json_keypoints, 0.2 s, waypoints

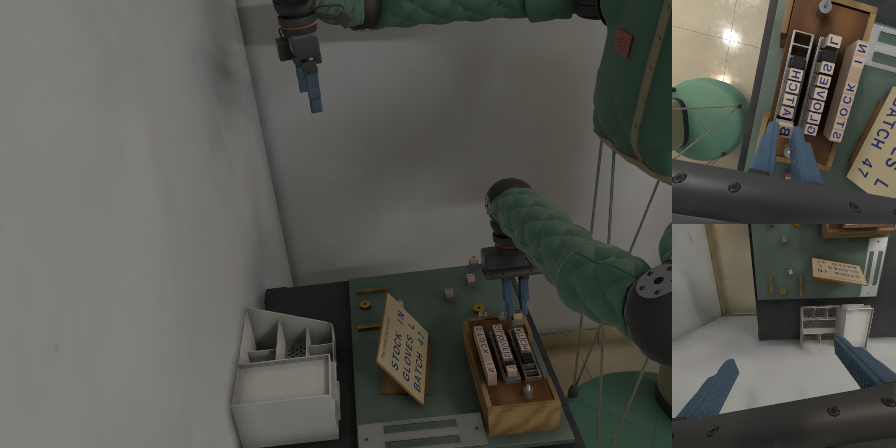R 746 -131 528, 0 0 -100, 0 100 0, 110. L 461 144 139, 4 21 -98, 98 -20 0, 15. Camera 904 1076 961, -12 -85 -51, -97 21 -13
{"right": {"points": [746.0, -130.6, 647.7, 745.8, -195.7, 527.8, 745.8, -65.7, 527.6]}, "left": {"points": [455.8, 119.0, 256.4, 478.0, 141.0, 139.2, 443.6, 148.0, 139.3]}}

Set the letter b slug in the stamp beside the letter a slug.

{"right": {"points": [745.8, -130.3, 647.9, 745.6, -195.4, 528.0, 745.5, -65.4, 527.9]}, "left": {"points": [455.9, 119.4, 247.3, 475.6, 141.8, 130.1, 446.1, 147.8, 130.2]}}
